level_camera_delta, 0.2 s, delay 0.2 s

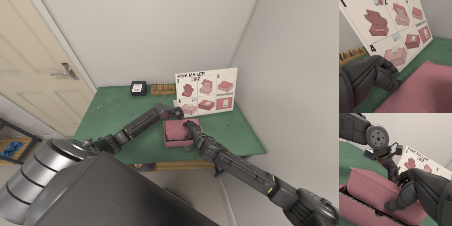R 87 537 316, -30 88 36, -4 -39 92, 54, tips 12 6 105, 18 72 106, 3 72 106, -11 74 102, -23 75 92. L 81 587 447, 51 85 -15, -28 0 -96, 9, tips 12 -29 104, 18 -51 105, 3 -51 106, -10 -51 102, -23 -53 92. Base. Head 28 50. Camera 647, 0 77 64, 100 0 0

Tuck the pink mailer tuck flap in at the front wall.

R500513487495499498485t499506500i500500500m500500500r500500500l500500500 L500500500500500500503t501503501i500500500m500501500r500500500 B500500500
